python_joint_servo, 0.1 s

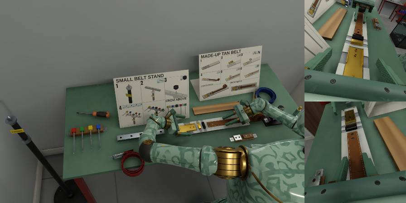R joints 56 12 -68 61 -92 69 -98, 479 73 30, -18 82 -55, 98 22 0, 35. L joints 38 67 -62 79 -48 69 -130, 430 313 41, 19 -89 -42, -98 -21 0, 110. Torso joints 375. Base. Camera -306 518 1188, 62 0 -79, 3 -100 3
right.servo_j([0.971, 0.207, -1.180, 1.067, -1.607, 1.201, -1.712])
right.gripper.move(0.035)
left.servo_j([0.658, 1.165, -1.090, 1.380, -0.837, 1.202, -2.265])
left.gripper.move(0.110)
torso.move(0.375)
base.move(0.000, 0.000, 0.000)

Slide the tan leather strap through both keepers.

right.servo_j([0.970, 0.181, -1.177, 1.043, -1.597, 1.203, -1.732])
right.gripper.move(0.001)
